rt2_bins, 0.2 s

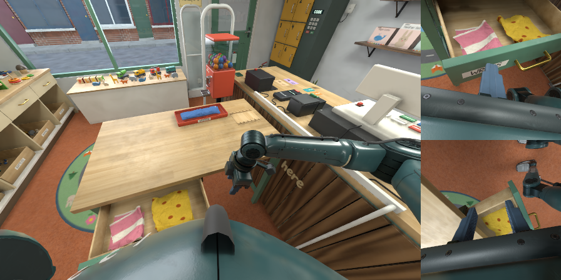R 371 -65 896, -1 16 -99, -100 -6 0, 50. L 116 345 781, 83 -16 -53, -19 -98 0, 0. Base. Head 2 44. Camera 111 3 1368, 72 3 -69, 4 -100 0

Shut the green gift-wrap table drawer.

0 128 128 128 128 128 128 139 132 118 113 126 117 132 255 128 128 128 128 128
